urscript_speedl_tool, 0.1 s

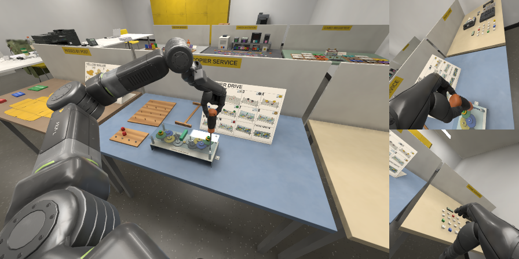R 566 368 -19, 24 91 35, 51 -42 75, 96, tips 15 -12 123, 21 106 124, 4 106 125, -13 107 122, -28 104 102. L 59 285 433, 0 100 0, -93 0 -36, 12, tips 15 -26 125, 15 -61 125, 7 -45 62, -11 -43 56, -22 -42 51. Base. Head 37 38. Camera 590, -2 64 77, 100 3 0

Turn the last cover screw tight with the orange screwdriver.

speedl(in_tool([0.000, 0.000, 0.000, 0.00, 0.00, 0.00]), a=5) # right
rq_move(0) # right
set_thumb([0.000, 0.000, 0.000]) # right
set_index([0.000, 0.000, 0.000]) # right
set_middle([0.000, 0.000, 0.000]) # right
set_ring([0.000, 0.000, 0.000]) # right
set_little([0.000, 0.000, 0.000]) # right
speedl(in_tool([-0.005, 0.002, -0.004, 0.01, 0.00, -0.70]), a=5) # left
rq_move(255) # left
set_thumb([0.000, 0.000, 0.000]) # left
set_index([0.000, 0.000, 0.000]) # left
set_middle([0.000, 0.000, 0.000]) # left
set_ring([0.000, 0.000, 0.000]) # left
set_little([0.000, 0.000, 0.000]) # left
set_base([0.000, 0.000, 0.00])
set_head([0.00, 0.00])
